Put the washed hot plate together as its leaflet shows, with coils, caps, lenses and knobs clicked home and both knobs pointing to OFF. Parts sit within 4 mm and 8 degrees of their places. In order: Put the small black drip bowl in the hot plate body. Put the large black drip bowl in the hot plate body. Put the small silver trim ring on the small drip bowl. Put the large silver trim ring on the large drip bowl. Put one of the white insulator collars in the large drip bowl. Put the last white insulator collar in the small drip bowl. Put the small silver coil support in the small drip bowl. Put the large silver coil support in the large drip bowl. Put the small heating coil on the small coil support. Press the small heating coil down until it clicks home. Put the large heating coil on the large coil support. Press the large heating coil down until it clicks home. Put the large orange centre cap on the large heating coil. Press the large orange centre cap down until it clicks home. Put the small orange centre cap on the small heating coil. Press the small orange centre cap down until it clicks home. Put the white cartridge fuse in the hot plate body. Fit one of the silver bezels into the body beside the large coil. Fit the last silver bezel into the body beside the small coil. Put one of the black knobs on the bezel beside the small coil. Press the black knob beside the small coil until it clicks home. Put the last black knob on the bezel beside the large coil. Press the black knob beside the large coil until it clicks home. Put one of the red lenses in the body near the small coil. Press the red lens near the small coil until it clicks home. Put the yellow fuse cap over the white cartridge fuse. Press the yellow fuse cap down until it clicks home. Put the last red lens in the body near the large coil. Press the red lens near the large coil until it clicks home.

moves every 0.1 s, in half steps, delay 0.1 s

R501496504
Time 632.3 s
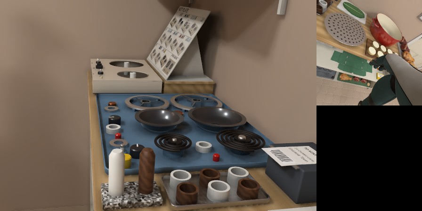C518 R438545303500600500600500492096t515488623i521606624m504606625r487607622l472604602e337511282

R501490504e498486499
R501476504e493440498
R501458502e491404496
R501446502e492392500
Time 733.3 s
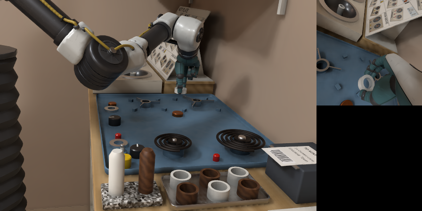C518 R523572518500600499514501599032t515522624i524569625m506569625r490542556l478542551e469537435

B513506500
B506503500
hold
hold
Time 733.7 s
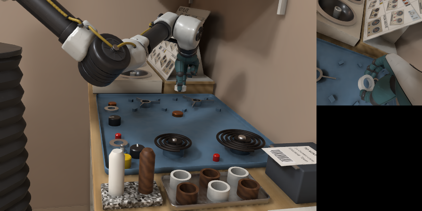C518 R523572521500600499514501599032t515522624i524569625m506569625r490542556l478542551e469537438

hold
hold
hold
hold
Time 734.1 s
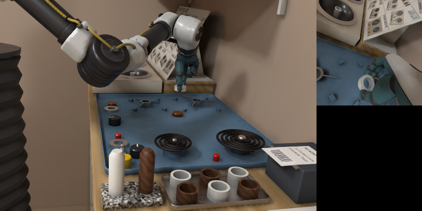C518 R523572521500600499514501599032t515522624i524569625m506569625r490542556l478542551e469537439

hold
hold
R487494512
R475490528t499511497i499495499m501493498r500501500
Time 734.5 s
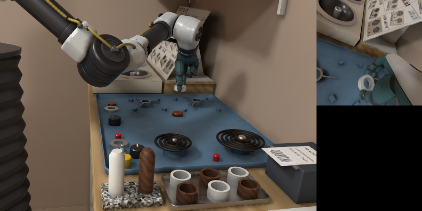C518 R522572522500600499514501599032t515522624i524569625m506569625r490542556l478542551e469538440

R458488549
R445486563
R434484576
R431482581
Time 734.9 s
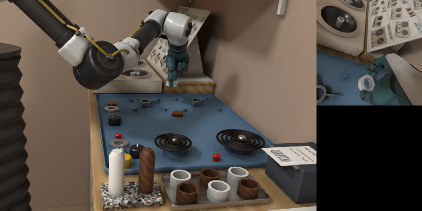C518 R512570533500600499514501599032t514522624i524569625m507569625r490543556l478542551e462544451

R430480586
R430480584
R430482584
R428482584
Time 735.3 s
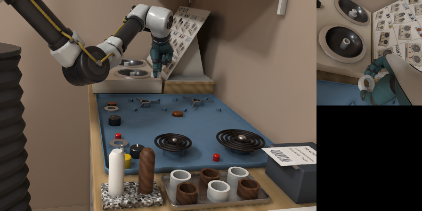C518 R499567550500600500514501599032t514522624i524569625m507569625r490543556l478542551e451547470

R428482584
R427486582t501512498
R434494576
R440502568
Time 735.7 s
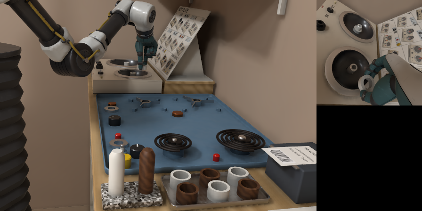C518 R485565567500600499514501599032t515522624i524569625m507569625r490543556l478542551e438546486

R459514547
R477522523
R491516507
hold
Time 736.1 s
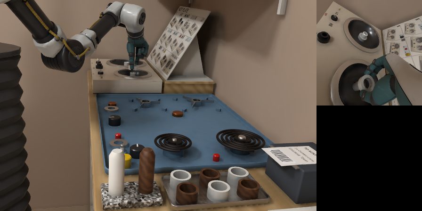C518 R479569573500600499514501599032t515522624i524569625m507569625r490543556l478542551e432545491

R498498499
hold
hold
R496504501502502499500
R496510501
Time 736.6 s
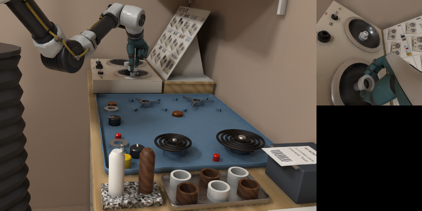C518 R479569573500600500514500599032t515522624i524569625m507569625r490543556l478542551e432546490

R498512499501500498500t502512498
R498506499
R498506499
R498506501t501510498i499496499m500494498
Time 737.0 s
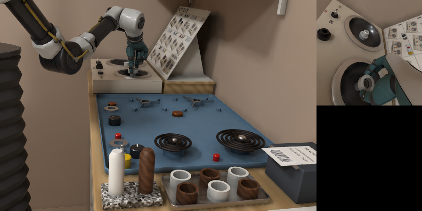C518 R479572574501600501514499599032t516522624i524569625m507569625r490543556l478542551e431546489

R498508501
R498510499
R498514499
R498518499
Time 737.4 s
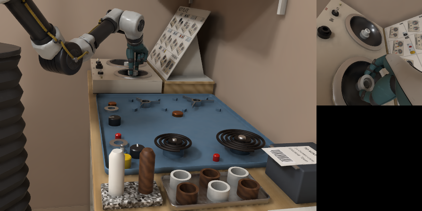C518 R479574574501600501514499599032t517522624i524569625m507569625r490543556l478542551e431547489

R498520499
R496520499
R496516499t499510498
R496510499
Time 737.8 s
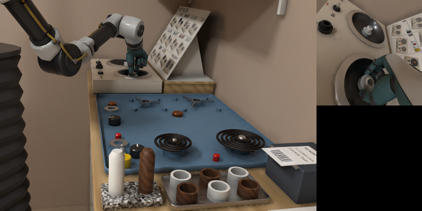C518 R479579574501600500514499599032t517522624i524569625m507569625r490543556l478542551e430548488

R498502501
hold
hold
hold
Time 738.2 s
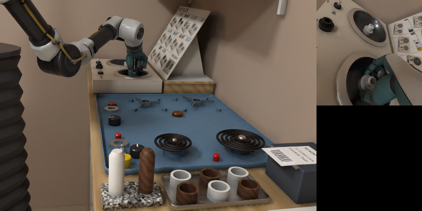C518 R479580574501600501514499599033t516521624i524569625m507569625r490543556l478542551e430548488

Rt500505499i500498500m500497499
Rt500501500i500500501m500499500
Rt500498500i500502500m500502500
Rt500496500i500504500m500504500
Rt500493500i500508499m500509500r500499502l500499501
Rt500495500r500498504l501498505
Rt499498500i500504500m499504500r500499503l500499504
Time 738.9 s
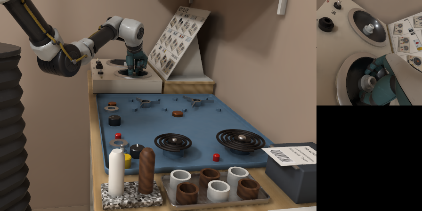C518 R479580574501600501514499599044t516516624i524575625m507576625r490542557l478541551e430548488

Rr500499506l501498504
Rl500499504
R498496499r500499505l501499504
R498488499i500501500r500500502
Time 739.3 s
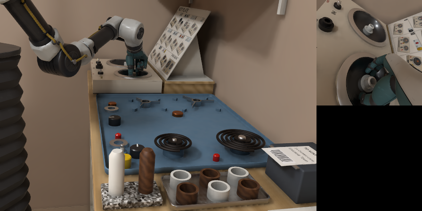C518 R479580574501600501514499599047t515516624i524577625m506578625r490541564l478539557e430548488

R498472499r500500502
R498456499l500500501
R498446499
R500446484t500499500i500501500m500502500
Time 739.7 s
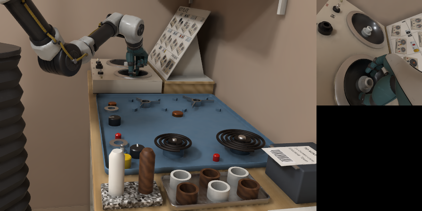C518 R479575574501600501514499599047t515515624i524578625m506578625r490540566l479539559e431547489

R507450459500498500500
R516462431500494500500
R520476409501492502500
R523488396499492502500
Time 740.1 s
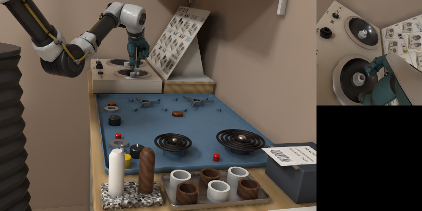C518 R482566564501600501512499599049t515515624i524579625m506579625r490540566l479539560e437550481

R524496394498492501500
R524500394500492500500
R524502394500492500500
R524508394500492500500
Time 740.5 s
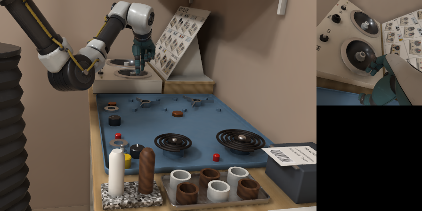C518 R488566543501600501507499600049t515515624i524579625m506580625r490540566l479539560e449553457

R523516396500492500500
R519528405499492502500
R515540421499492502500
R512546447
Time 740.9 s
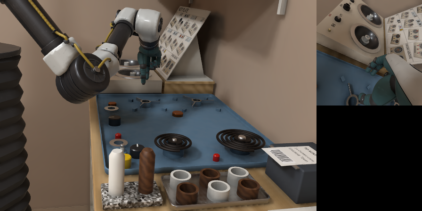C518 R493570523501600500501500600049t515515624i524579625m506580625r490540566l479539560e461544428

R505544474500496500500
R500532492
hold
hold
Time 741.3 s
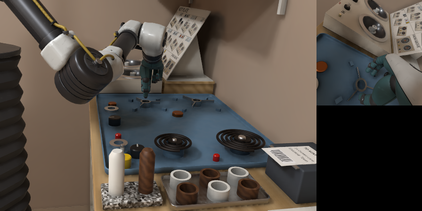C518 R494578518500600500498500600049t515515624i524579625m506580625r490540566l479539560e461543423

hold
R500498500
hold
R499504502
R499514504
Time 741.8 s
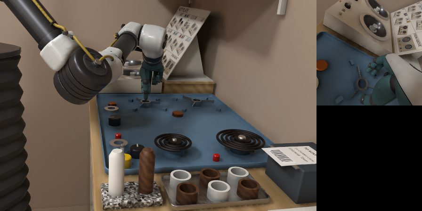C518 R494579518500600500498500600049t515515624i524579625m506580625r490540566l479539560e460543424

R499524504
R499526502
R498522501t500505500i500495500m500495500
R498518501
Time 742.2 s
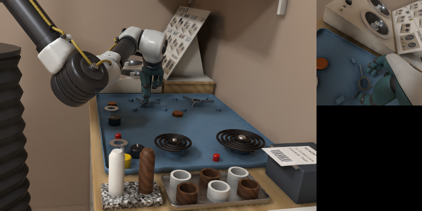C518 R494584518500600500498500600048t515515624i524578625m506579625r490540566l479539560e458546425

R498512501t500505500i500495500m500495500
R498508501t500504500i500495500m500495500
Rt500504500i500495500m500495500
R498500501t500504500i500495500m500495500
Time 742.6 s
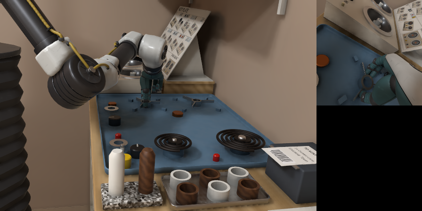C518 R494587518500600500498500600036t515521624i524572625m506572625r490540566l479539560e457547426

Rt500504500i500495500m500495500
Rt500504500i500497500m500495500
Rt500501500i500499500m500499500
Rt501507499i499497499m500498499r500500499l500500499
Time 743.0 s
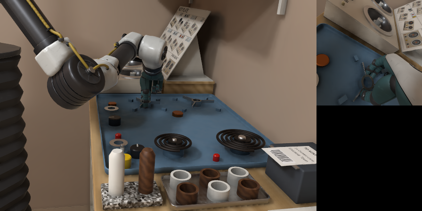C518 R494587518500600500498500600031t515522625i524569626m506568626r490540566l479539560e457547426

Rt501512497i499494498m500496498r500500497l501500497
Rt501516496i499493498m500494497
Rt501514496i499493498r500500497l501501497
Rt501515497i499491499m500493498r500500497l501501497
Rt501514497i499491498
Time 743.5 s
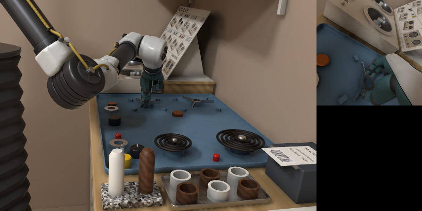C518 R494587518500600500498500600028t515524624i524568625m506568625r490540562l479540556e457547426

Rr500500497l500500498
hold
Rr500501497l500500498
R498494501
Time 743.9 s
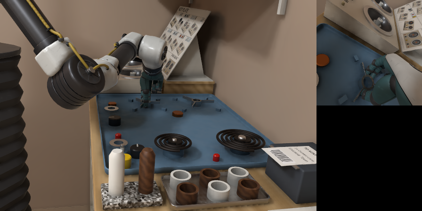C518 R494587518500600500498500600028t515524624i524567625m506567625r490541559l479540553e457547426

R498482501
R497464503r499501498l500501499
R494448510
R493436521
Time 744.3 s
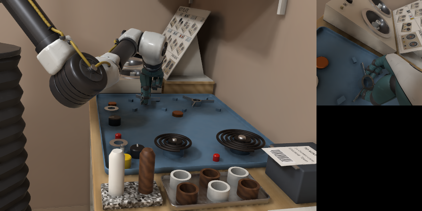C518 R494580519500600500498500600028t515524624i524567625m506567625r490542557l479541552e459545425

R486434547
R479436574t502515497r500501499l500501499
R475446596
R473460605
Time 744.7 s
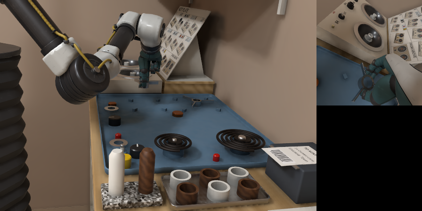C518 R491569531500600501498499600028t515524624i524567625m506567625r490543556l478542551e456550444

R471470612500502500500
R468476610500502500500
R468478610
R468482609
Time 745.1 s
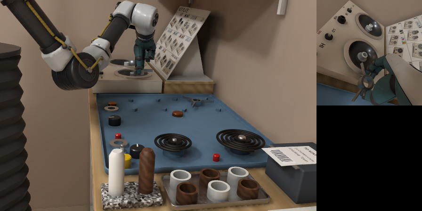C518 R485565554499600500499500600028t515524625i524567625m506567625r490543556l478542551e444550473

R471490604
R474500592500502500500
R482514563
R489524534
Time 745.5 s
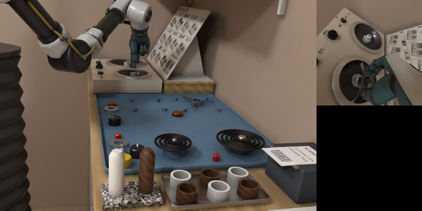C518 R480566573499600499500501600028t515524625i524567625m506567625r490543556l478542551e437544490

R494518510
R496504501
hold
hold
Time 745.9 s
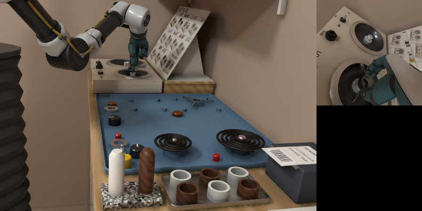C518 R480568573499600500500500600028t515524625i524567625m506567625r490543556l478542551e436544490

R498504499
R498510499498498501500
R498510499
R498506499
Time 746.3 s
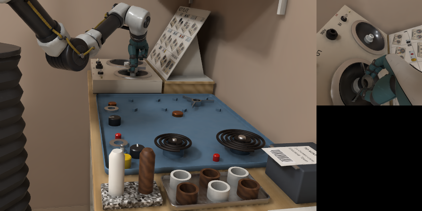C518 R480570573499600499499501600028t515524625i524567625m506567625r490543556l478542551e436544490

R498506499t503515496
R498508499
R498512501
R498514499
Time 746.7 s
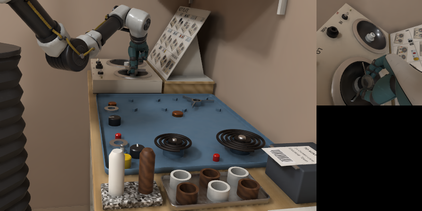C518 R480573573499600499499501600028t516524624i524568625m506567625r490543556l478542551e436544490

R496514499
R496510499
hold
hold
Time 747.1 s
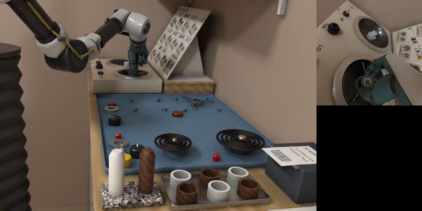C518 R480575573499600499499501600028t516524624i524568625m506567625r490543556l478542551e435545489

hold
Rt501511498i499494499m500496499
Rt500504500i500498500m500498500
Rt500499500i500501500m500501500
Rt500497500i500503500m500503500
Rt500495500i500505500m500505500
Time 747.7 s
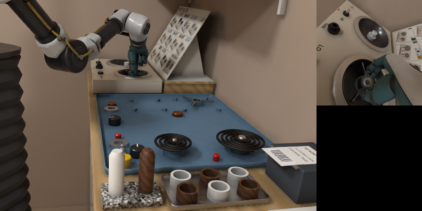C518 R480575573499600499499501600032t516522625i524569626m506569626r490543556l478542551e435545489

Rt500493500i500508500m500509500r500500503l500499504
Rt500496500i499506500m500506500r500499504l500499503
Rr500498507l501498506
Rr500499504l500500503
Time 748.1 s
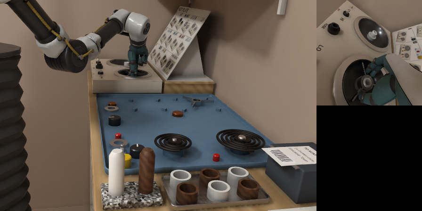C518 R480575573499600499499501600045t516517625i524577626m506576626r490541561l478540556e435545489

Rt499501500r500501504l500500503
Ri500499500r500500502l500500502
Rr500500502
R498494499
R498478499r500499501l501500501
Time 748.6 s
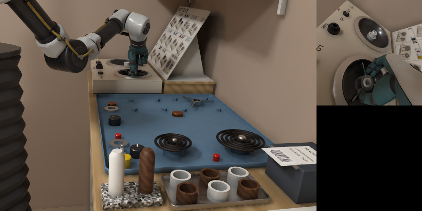C518 R480575573499600499499501600044t515517625i523576626m506576626r490541564l478540558e435545489

R501462496500502500500t500497500i500503500m500503500r500499501
R514452475500508500500
R527456447500514500500r500500501l500499501
R542474420500520500500
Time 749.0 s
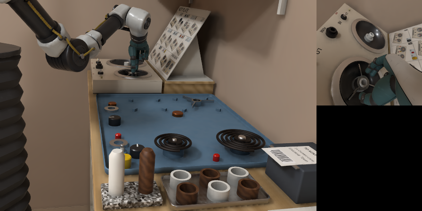C518 R482569570499600499503501600048t515515625i523579626m506579626r490540565l479540559e438545487

R553490406500524500500
R560502402500528500500
R566506407500528500500
R574510415500528500500
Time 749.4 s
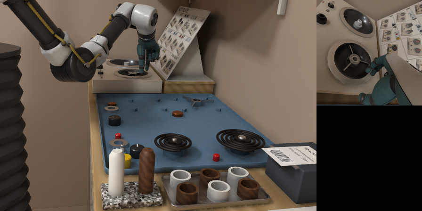C518 R493567552499600500520500598049t515515625i523579626m506579626r490540566l478539560e447550469

R582510423500526500500
R591508433499526498500
R601508445499528498500
R606508456499528498500
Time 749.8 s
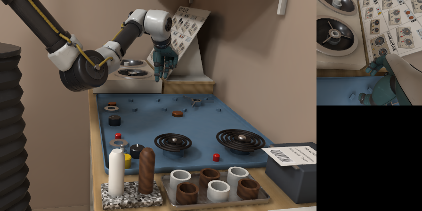C518 R511570538499600500538500593049t515515625i523579626m506579626r490540566l478539560e458547456

R606510464501528498500
R600516470501526498500
R589524475499524498500
R560530483499516498500
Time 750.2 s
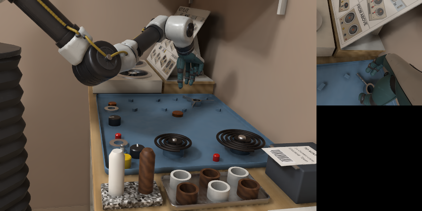C518 R533573531500600501555500584049t515515625i523579626m506579626r490540566l478539560e464541457

R531530491499510498500
R508520498
hold
R496498499
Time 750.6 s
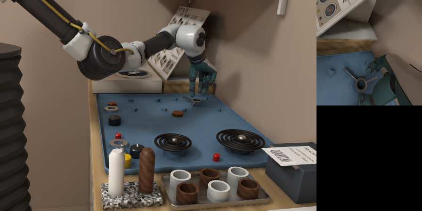C518 R539579530500600500560500580049t515515625i523579626m506579626r490540566l478539560e464540459

hold
hold
R498508499
R496518499500502500500
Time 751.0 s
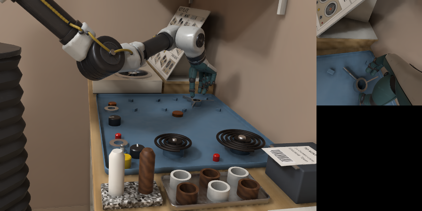C518 R539580529500600500560500580049t515515625i523579626m506579626r490540566l478539560e464540459

R496526499
R498522499t500506500i500494500m500494500
R498518499
R498514499t500506500i500494500m500494500
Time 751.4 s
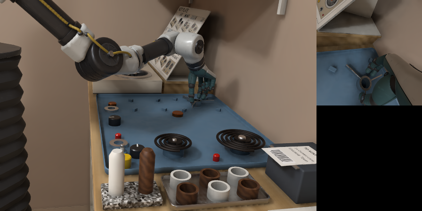C518 R539585529500600500560500580041t515519625i523575626m506575626r490540566l478539560e463541460

R498510501t500505500i500494500m500494500
R498504501t500505500i500493500m500494500
Rt500505500i500493500m500494500
Rt500501499i500498499m500499499
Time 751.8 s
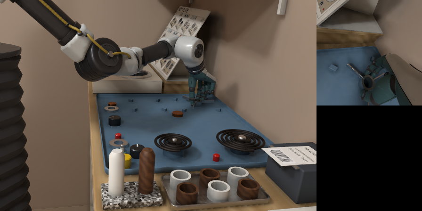C518 R539587530500600500560500580031t515522625i524568626m506569626r490540566l478539560e463541460

Rt501507499i500497499m500497499r500500499l501500499
Rt501513497i499495498m500495498r500500497l501500497
Rt501516496i499493498m500493497
R496496499t501512497m500494498r500500497l501500497
